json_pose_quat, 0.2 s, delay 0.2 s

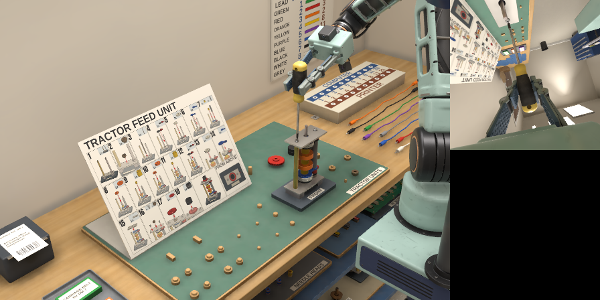R 419 -40 1148, -7 94 -35, -100 -7 1, 30. Base. Camera -379 981 1748, 62 -60 -52, -71 -70 -4
{"arm": {"position": [0.419, -0.040, 1.148], "rotation": [0.386, -0.598, 0.562, 0.422], "gripper": 0.030}, "base": [0.000, 0.000, 0.000]}

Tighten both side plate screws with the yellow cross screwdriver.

{"arm": {"position": [0.420, -0.040, 1.143], "rotation": [0.393, -0.588, 0.572, 0.415], "gripper": 0.000}}
